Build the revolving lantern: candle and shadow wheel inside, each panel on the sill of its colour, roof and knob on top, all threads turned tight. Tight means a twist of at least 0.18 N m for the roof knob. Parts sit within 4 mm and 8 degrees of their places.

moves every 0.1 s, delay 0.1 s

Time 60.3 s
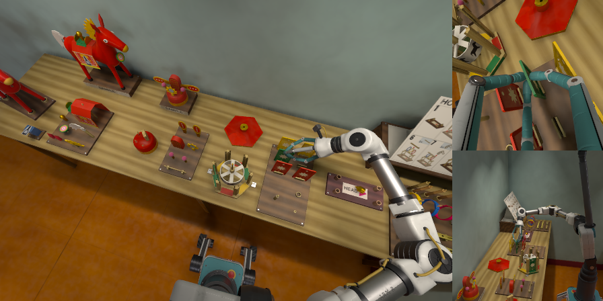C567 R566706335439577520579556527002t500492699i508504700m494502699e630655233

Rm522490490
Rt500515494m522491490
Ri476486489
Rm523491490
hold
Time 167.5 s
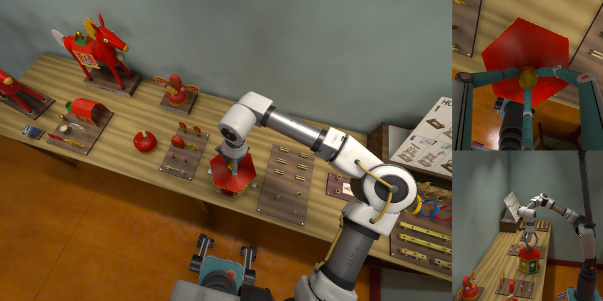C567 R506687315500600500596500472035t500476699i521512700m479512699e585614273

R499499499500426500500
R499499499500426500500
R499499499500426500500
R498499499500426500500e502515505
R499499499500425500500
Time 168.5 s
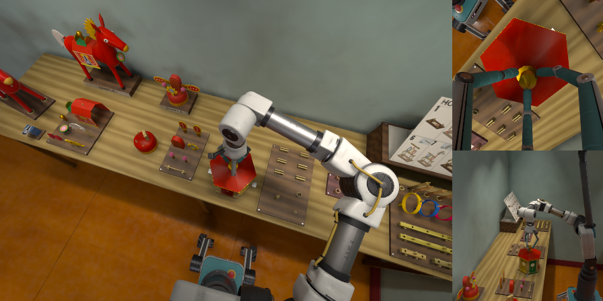C567 R506687315500600500484500599035t500476699i521512700m479512699e586625277

hold
R499499499500487500500
Rt500502500i497498500m502499500
Rt500505500i495497500m504498500
Rm504498500
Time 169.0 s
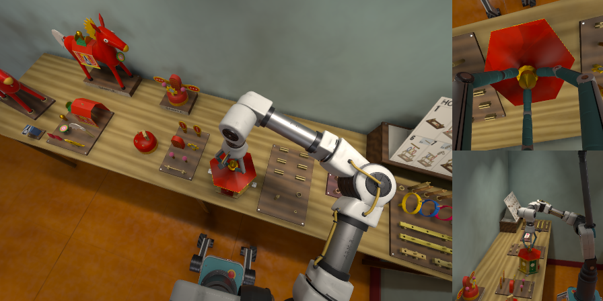C567 R506687315499600500451500587032t500477699i519511700m480511699e586626278

Rt500504500i495497500m504498500
Rt500504500i495497500m504498500
Rt500505500i499500500m504498500
Rt500503499i495497498m504498499
Rt500506497i489494495m509495496
R498500500500503499500t500507497i488493495m510494496
R498499500500521499500i489494496
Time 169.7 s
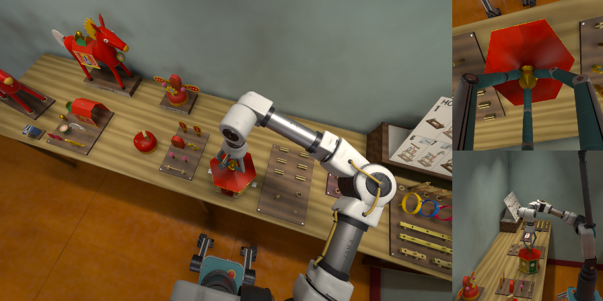C567 R506687315499600500451500587022t500482699i515508700m485509699e586626278

R499499500500543499500m509495497
R499499499500560500500
R499499499500568500500e501490496
R499499499500570500500
R499499499500571500500t500508498i488494496m510494496
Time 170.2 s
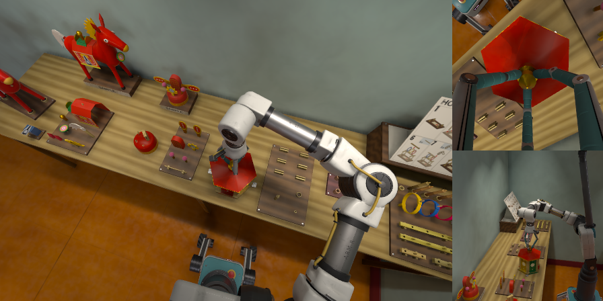C567 R506687316500600500511500599022t500482699i515508699m484509699e586623277

R499499499501572500500t500509498i487493496m512493496e500487495
R499499499500572500500t500510497i486492495m513492495
R499499499500572500500
R499499499500572500500e499487495
R499499499500572500500
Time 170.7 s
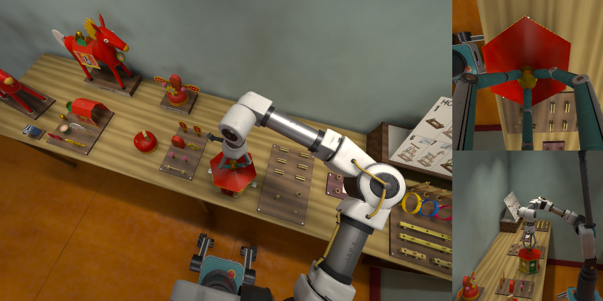C567 R506688316500600500583500555021t500483699i515508699m485509699e586619276

R499499499500573500500
R499499499500573500500e498484494
R498499499500572500500
R498499499500572499500
R498499499500572500500
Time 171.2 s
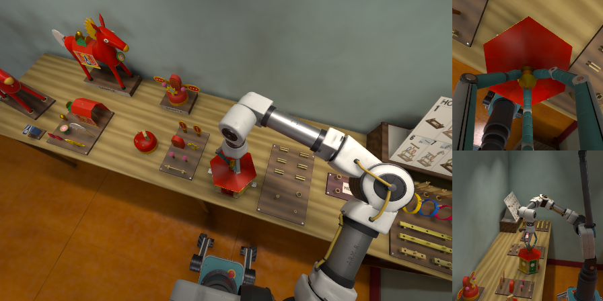C567 R506688316500600500592500461021t500483699i515508699m485509699e584613273

R499499499500572500500e496484493
R499499499500572500500
R499499499500572500500
R498499499500572500500e492481492
R498499499500573500500
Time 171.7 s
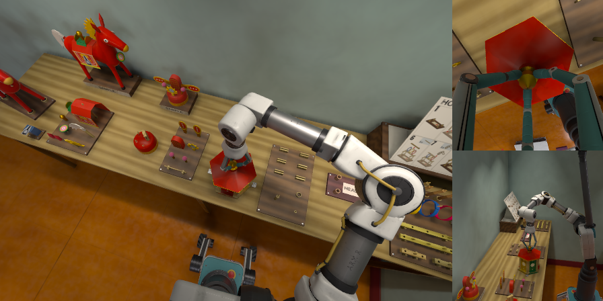C567 R506687315500600500510500401021t500483699i515508699m485509699e582604269

R498499499500573500500
R498499500500572500500
R499499500500572500500e490480490
R499499500500572500500
R499499500500572500500
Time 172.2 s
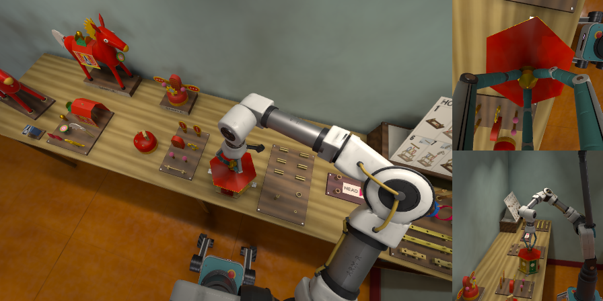C567 R506688316500600500423500436021t500483699i515508699m485508699e578596266

R499499500500572500500
R499499499500572500500
R499499499500572500500i485493495e482478488
R499499499500569500500
R499499500500551500500
